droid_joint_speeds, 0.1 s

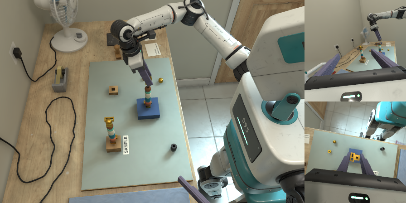R joints 123 47 -112 82 -58 112 -147, 418 -317 229, -34 0 -94, -2 100 0, 38. L joints 1 44 22 134 -77 56 -30, 424 175 293, 56 -83 -7, -83 -55 -6, 128. Torso joints 379. Base. Camera 488 386 1015, -7 -60 -80, -99 11 1

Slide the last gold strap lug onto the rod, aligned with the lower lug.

[-0.05, 0.02, 0.00, 0.05, -0.03, -0.06, 0.01, 0.78, 0.00, 0.00, 0.00, 0.00, 0.00, 0.00, -0.01, 0.00, 0.000, 0.000, 0.000, 0.00]
